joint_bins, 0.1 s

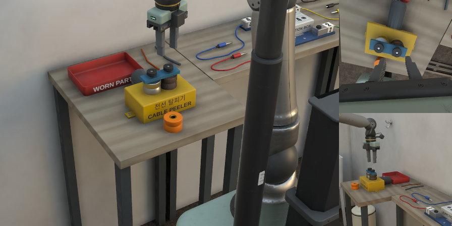R joints -2 4 1 102 0 74 164, 459 26 181, 1 0 -100, 34 -94 0, 42. Torso joints 391. Camera -680 709 911, 70 -42 -58, -51 -86 1

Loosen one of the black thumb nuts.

128 128 128 129 128 127 128 98 128
